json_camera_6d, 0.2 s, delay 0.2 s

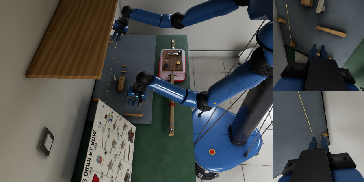R -143 -365 1607, -40 53 75, -91 -34 -24, 17. L -27 66 1303, -28 55 78, 96 22 20, 16. Base. Camera 1142, -8 -59 -80
{"right": {"position": [-0.143, -0.365, 1.607], "rotation": [-0.125, 0.777, -0.617, -0.908, -0.341, -0.245], "gripper": 0.017}, "left": {"position": [-0.027, 0.066, 1.303], "rotation": [0.062, -0.806, 0.589, 0.957, 0.216, 0.195], "gripper": 0.016}, "base": [0.000, 0.000, 0.000]}

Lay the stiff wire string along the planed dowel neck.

{"right": {"position": [-0.141, -0.359, 1.613], "rotation": [-0.125, 0.777, -0.617, -0.908, -0.341, -0.245], "gripper": 0.017}, "left": {"position": [-0.128, 0.064, 1.314], "rotation": [0.071, -0.806, 0.588, 0.957, 0.220, 0.187], "gripper": 0.016}, "base": [0.000, 0.000, 0.000]}
